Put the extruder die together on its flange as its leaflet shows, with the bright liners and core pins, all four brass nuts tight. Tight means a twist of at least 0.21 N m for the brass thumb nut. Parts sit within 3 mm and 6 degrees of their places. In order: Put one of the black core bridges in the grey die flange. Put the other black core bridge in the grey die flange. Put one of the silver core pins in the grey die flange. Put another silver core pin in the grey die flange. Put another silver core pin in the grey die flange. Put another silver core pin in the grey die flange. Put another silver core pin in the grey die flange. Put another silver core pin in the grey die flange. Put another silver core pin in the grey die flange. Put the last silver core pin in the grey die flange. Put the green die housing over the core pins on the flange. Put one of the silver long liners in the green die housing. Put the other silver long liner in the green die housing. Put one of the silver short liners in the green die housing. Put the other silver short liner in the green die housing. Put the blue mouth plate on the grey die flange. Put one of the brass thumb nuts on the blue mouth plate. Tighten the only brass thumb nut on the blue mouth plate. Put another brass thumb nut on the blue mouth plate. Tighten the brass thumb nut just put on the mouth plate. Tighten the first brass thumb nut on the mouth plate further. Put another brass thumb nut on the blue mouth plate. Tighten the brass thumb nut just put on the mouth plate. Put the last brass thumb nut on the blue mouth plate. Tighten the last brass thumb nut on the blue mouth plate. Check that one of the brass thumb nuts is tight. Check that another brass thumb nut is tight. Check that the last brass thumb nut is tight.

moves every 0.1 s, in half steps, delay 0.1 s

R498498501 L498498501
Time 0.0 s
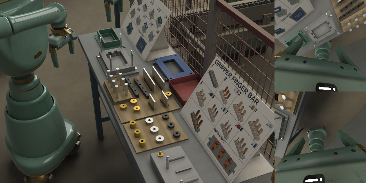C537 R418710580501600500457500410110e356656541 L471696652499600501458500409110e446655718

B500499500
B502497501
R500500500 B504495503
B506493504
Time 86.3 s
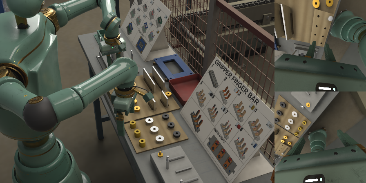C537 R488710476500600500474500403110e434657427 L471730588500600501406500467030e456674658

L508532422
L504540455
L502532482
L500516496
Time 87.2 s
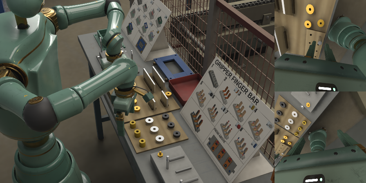C537 R488710476500600500474500403110e434657427 L473739570500600500406500467030e467678642

L500518500
L501536502
L501540502
L500532500
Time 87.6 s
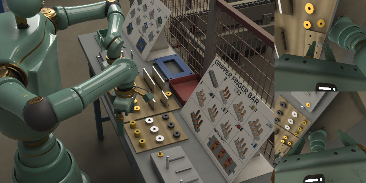C537 R488710476500600500474500403110e434657427 L473744570500600500406500467030e467681642

L500516500
L498504501
L498500501500500500500
L498500501500500500470
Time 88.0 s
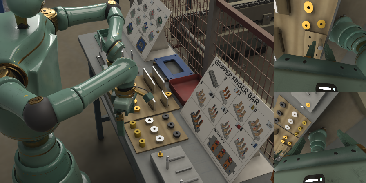C537 R488710476500600500474500403110e434657427 L473747570500600500406500467030e467684642

hold
L500498500
hold
L500496500
L500482500
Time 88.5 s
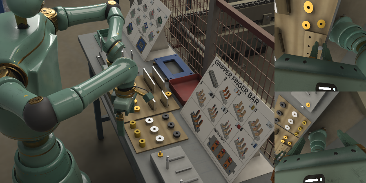C537 R488710476500600500474500403110e434657427 L473747570500600500406500467015e467684642

L498460501
L502432510
L507410523
L514408546
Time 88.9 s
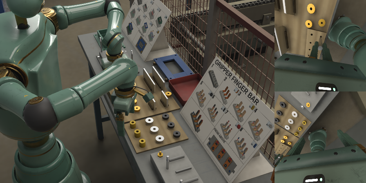C537 R488710476500600500474500403110e434657427 L474737571501600500406500467015e467678643

L518416568
L522434588
L520450600
L517466607
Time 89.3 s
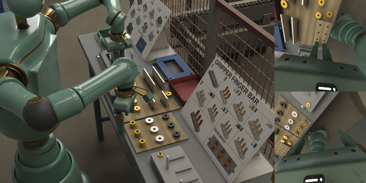C537 R488710476500600500474500403110e434657427 L478721587500600499406500467015e458668655

L512476611
L504484614
L496490615
L487496615
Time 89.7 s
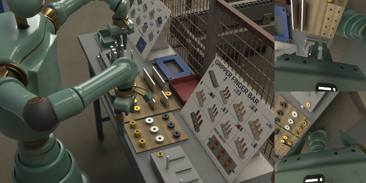C537 R488710476500600500474500403110e434657427 L480716610500600499406500467015e443669670

L481500615
L472502614
L464504611
L456506608
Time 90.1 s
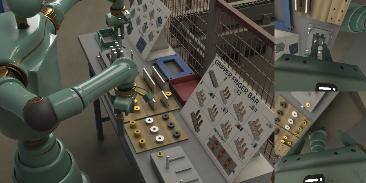C537 R488710476500600500474500403110e434657427 L475716634500600499406500467015e423674680

L451508605
L445514599
L442524592
L460556561
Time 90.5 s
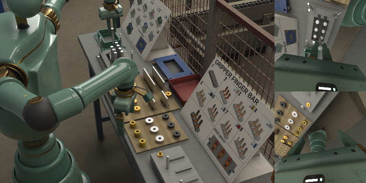C537 R488710476500600500474500403110e434657427 L464718655500600499406500467015e402679685

L481586529
L497586508
L500566500
L497538499
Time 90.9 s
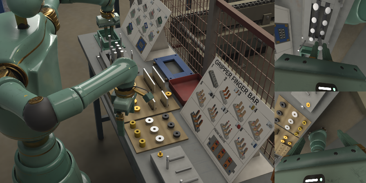C537 R488710476500600500474500403110e434657427 L460734661499600500406499467015e392681684

L498516501
hold
L500500500
hold
hold
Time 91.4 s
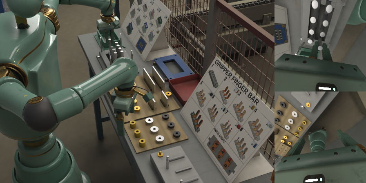C537 R488710476500600500474500403110e434657427 L460738661500600500406500467015e391682684

hold
L499502498
L499506498
L501508497
L499510498
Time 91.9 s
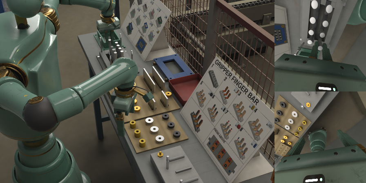C537 R488710476500600500474500403110e434657427 L460739661500600500406500467015e392682684

Re500498500 L499510498e497508499
L500510500499500498500
L500510500
L498510501
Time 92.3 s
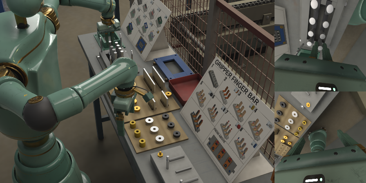C537 R488710476500600500474500403110e434657427 L460741661500600500406500467015e392683684

L500510500
L500510500
L499510498
L498508501
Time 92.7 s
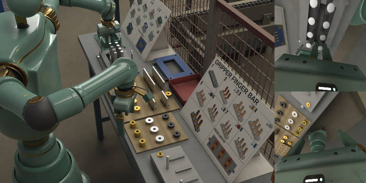C537 R488710476500600500474500403110e434657427 L460744661500600500406500467015e392683684

hold
L498504501
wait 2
L500500500
hold
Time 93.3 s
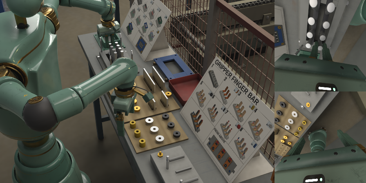C537 R488710476500600500474500403110e434657427 L460744661500600500406500467015e392683684

hold
hold
L500498500
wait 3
L500500500500500500515
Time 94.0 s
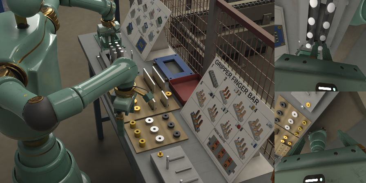C537 R488710476500600500474500403110e434657427 L460744661500600500406500467015e392683684

L500500500500500500506
L498498501
L498488501
L498472501
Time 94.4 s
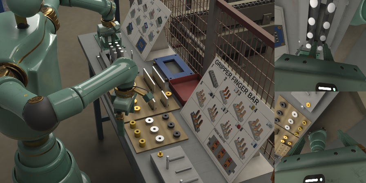C537 R488710476500600500474500403110e434657427 L460744661500600500406500467021e392683684

L497450514
L495432532500500500540
L494440561500500500540
L493460587500500500540e480506499
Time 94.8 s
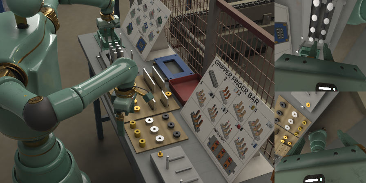C537 R488710476500600500474500403110e434657427 L460734664500600500406500467022e390682684

L494480604501502502540e485510500
L493490608501502502540e488508498
L491500609502500499518e491508499
Re500500500 L492510606502500499500e499510498
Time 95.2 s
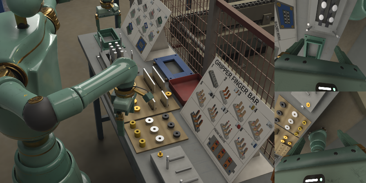C537 R488710476500600500474500403110e434657427 L458728684500600499405499468102e387683684

L493528602e506510500
Re500498500 L494546595e511510500
L495570575e513514499
L498584550
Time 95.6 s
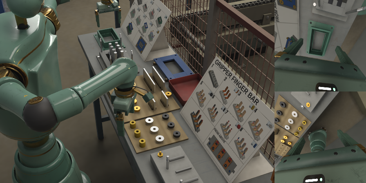C537 R488710476500600500474500403110e434657427 L457734705499600499405499468110e388685684

L498580529
L499560513
L499536503
L498516501
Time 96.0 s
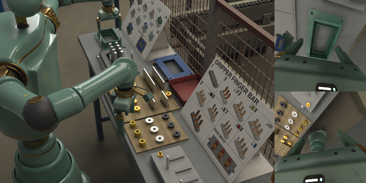C537 R488710476500600500474500403110e434657427 L456748712499600499405499468110e390686684

L500506500
L500502500
hold
hold
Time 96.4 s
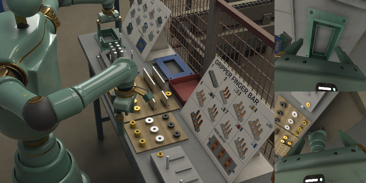C537 R488710476500600500474500403110e434657427 L456752712500600500405500468110e390686684

L491502504
L484506508
L487510510500498500500
L490516506
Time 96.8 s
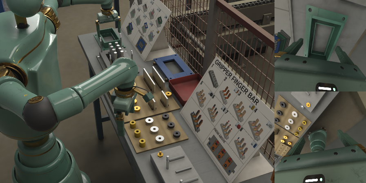C537 R488710476500600500474500403110e434657427 L454753713500600500405500468110e389687684

L494526502
L498532501e504512499
L500530500e504510499
L500524500
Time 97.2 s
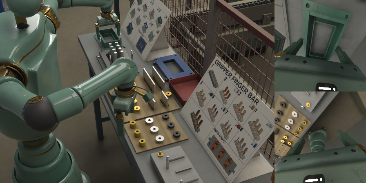C537 R488710476500600500474500403110e434657427 L453759714499600500406499467110e389688684

hold
L500502500
hold
L500500500501500497460
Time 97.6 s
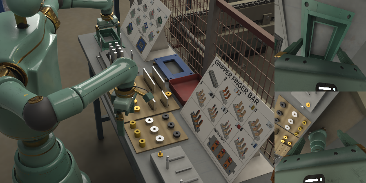C537 R488710476500600500474500403110e434657427 L453761714499600500406499467110e390688684

L500500500501500497460
L500498500500500500460
L500498500500500500490
L500496500500500500490
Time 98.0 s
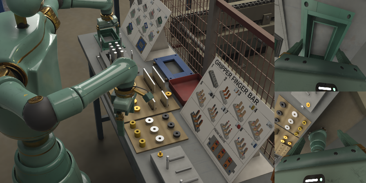C537 R488710476500600500474500403110e434657427 L453761714500600500406500467098e390688684

L499480498500500500490
L499456498
L500422494
L501392487
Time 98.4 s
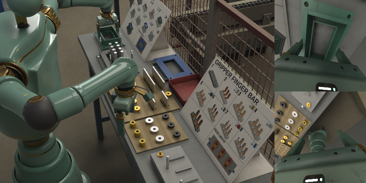C537 R488710477500600500474500403110e434657427 L453756714500600500406500467098e389688684

L505382474e489490500
L509386462e496490501
L512398444
L516412427
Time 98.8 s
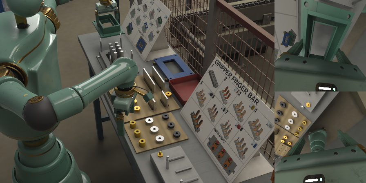C537 R488710476500600500474500403110e434657427 L455733708500600500406500467098e386686683

L520432410
L522450397
L523470390e519490503
L524482387e527492502
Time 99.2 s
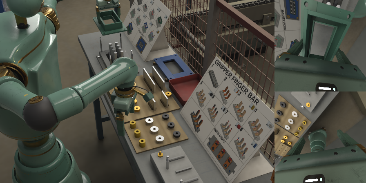C537 R488710476500600500474500403110e434657427 L459722689500600501406500466098e387681684

L524490385e536492503
L523496383e544490502
L524502385
L523508394
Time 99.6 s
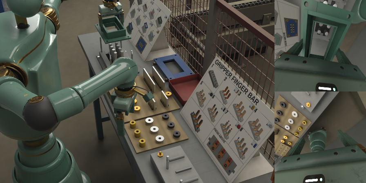C537 R488710476500600500474500403110e434657427 L465721665500600501406500467098e394679685

L514520421
L506526455
L501518480
L500504494
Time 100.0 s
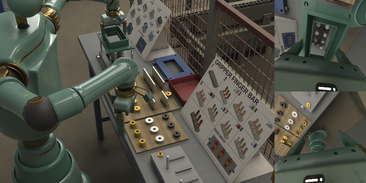C537 R488710476500600500474500403110e434657427 L468727651500600500406500467098e403678684

hold
L499496498
hold
hold
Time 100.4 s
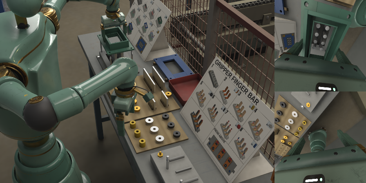C537 R488710476500600500474500403110e434657427 L468728651500600500406500467098e404678684

hold
L499496498
L501498497
L503502497
L501504497
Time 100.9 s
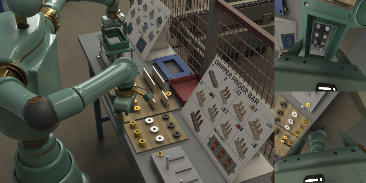C537 R488710476500600500474500403110e434657427 L468728651500600500406500467098e404678684

L500504500
L500504500
L498504501
L497506499
